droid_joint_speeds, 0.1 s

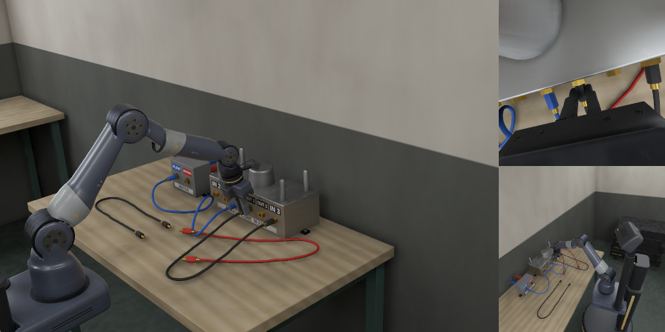R joints 16 50 63 3 51 -11, 655 -161 65, 27 -3 -96, -12 -99 0, 17. Torso joints 448. Base. Camera -655 -1455 938, 67 64 -36, 67 -74 -6

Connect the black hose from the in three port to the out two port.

[0.00, 0.00, 0.00, 0.00, 0.00, 0.00, 0.67, 0.000, 0.000, 0.000, 0.00]
